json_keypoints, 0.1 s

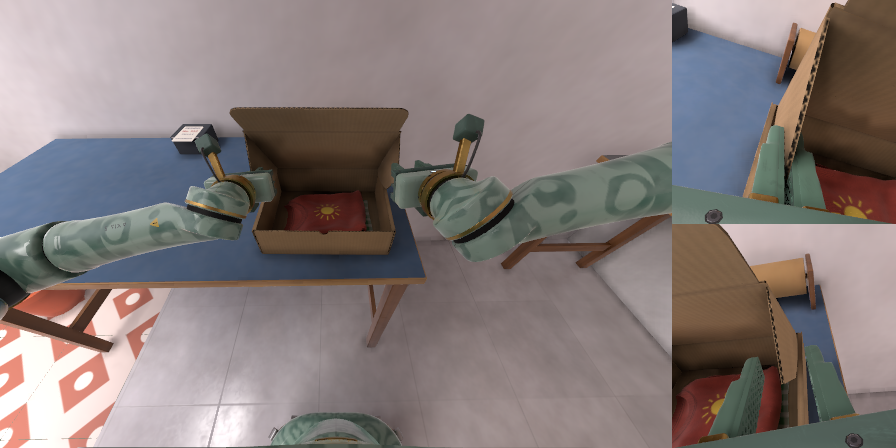R 537 -135 1041, 94 10 -33, 12 -99 5, 35. L 590 175 991, 94 3 -35, 5 -100 6, 3. Base. Head 0 49. Camera 177 0 1291, 66 0 -75, 0 -100 0
{"right": {"points": [424.0, -147.2, 1081.4, 533.2, -108.3, 1039.9, 539.8, -162.5, 1042.6]}, "left": {"points": [477.5, 171.4, 1032.8, 590.6, 163.7, 992.0, 589.4, 186.2, 990.6]}, "base": [0.0, 0.0, 0.000], "head": [0.001, 0.851]}

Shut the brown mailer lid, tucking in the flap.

{"right": {"points": [426.0, -167.9, 1091.2, 530.2, -117.4, 1048.9, 544.2, -171.8, 1056.3]}, "left": {"points": [479.4, 172.0, 1032.0, 591.9, 164.6, 989.6, 590.9, 185.1, 988.2]}, "base": [-0.2, 0.1, 0.000]}
